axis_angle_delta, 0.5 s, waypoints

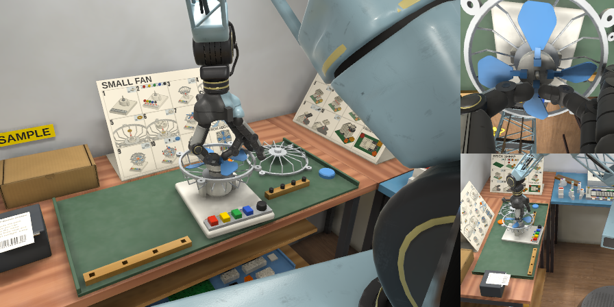R 705 -1 136, -6 -4 -100, 16 -99 3, 5, tips 0 -17 158, 30 105 172, 0 11 160, -30 101 174. Camera -49 235 566, 84 -29 -46, -32 -95 1

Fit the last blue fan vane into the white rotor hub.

position: 0.0 0.0 -0.2; gripper: 0.0; thumb: 0.0 0.2 -0.1; index: 0.0 0.6 -0.5; middle: 0.0 -0.4 -0.1; ring: 0.0 0.0 0.0
